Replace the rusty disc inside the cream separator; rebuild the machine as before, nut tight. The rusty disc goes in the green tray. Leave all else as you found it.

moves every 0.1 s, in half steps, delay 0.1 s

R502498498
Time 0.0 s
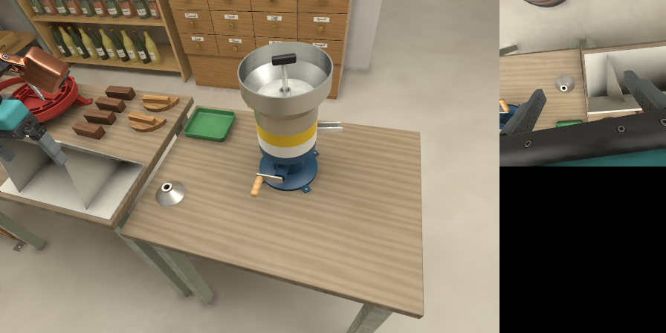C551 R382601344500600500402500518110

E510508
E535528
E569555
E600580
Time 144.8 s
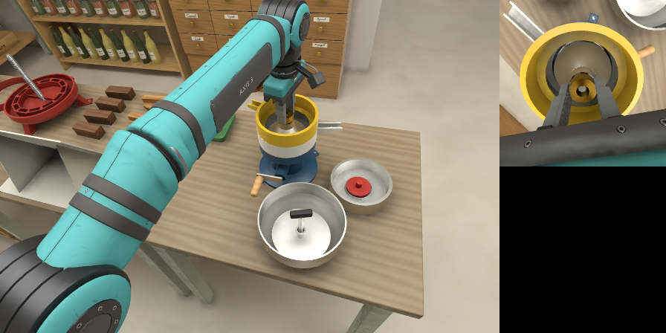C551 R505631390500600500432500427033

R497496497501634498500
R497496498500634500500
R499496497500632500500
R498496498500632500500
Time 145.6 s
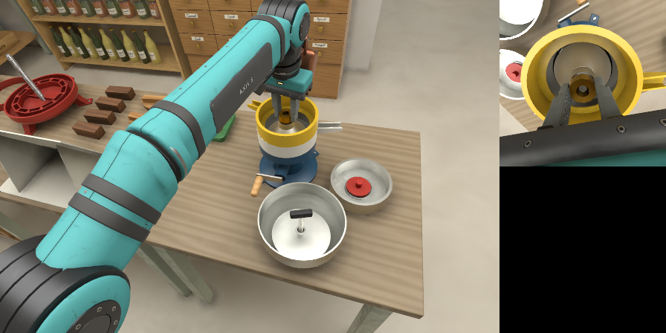C551 R505631390500600500426500567033

R497496497501632499500
R497496498501632498500
R496496499500632500500
R498496498498632500500
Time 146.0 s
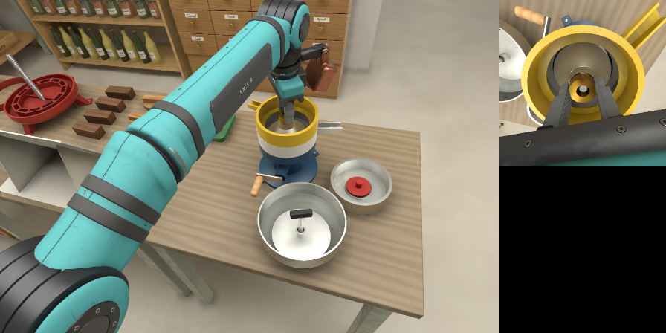C551 R505631390500600501494499600033

R498496498498632500500
R498496499500634500500
R497496499500634500500
R499496498500634500500
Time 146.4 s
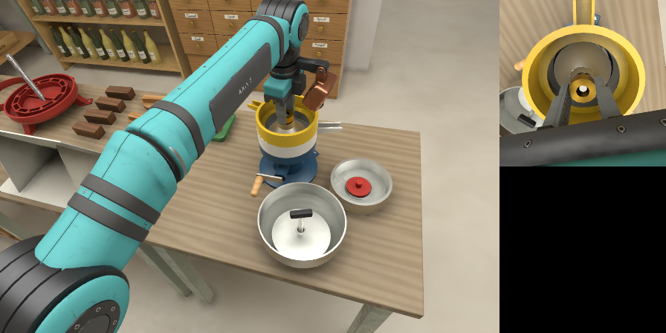C551 R505631390501600500566499576033

R499498499500632500500
R498498499500630500500
R497496497502614501500
R496496497500592502500
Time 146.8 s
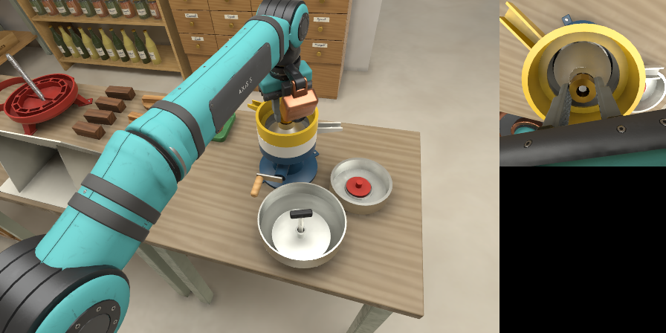C551 R505631390501600500600499509033

R498496498500558502500
R498496498500530500500
hold
hold
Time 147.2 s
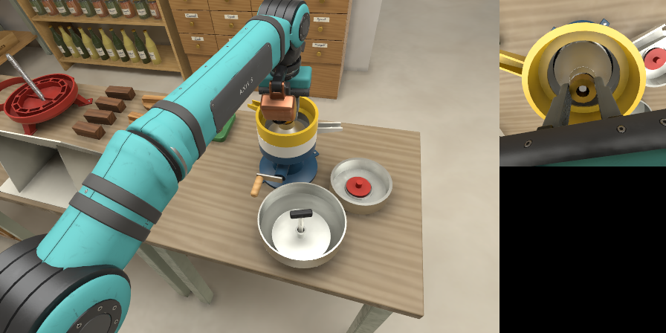C551 R505631390500600500597500475033

hold
hold
R498498499500500500512
hold
hold
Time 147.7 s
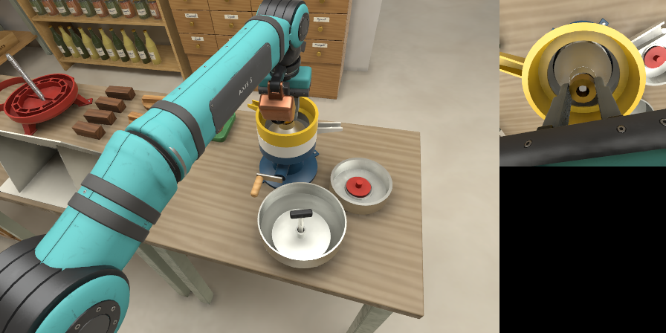C551 R505631390500600500597500475044

hold
R498496499500488500500
R498496499500464500500
R498496499500432500500
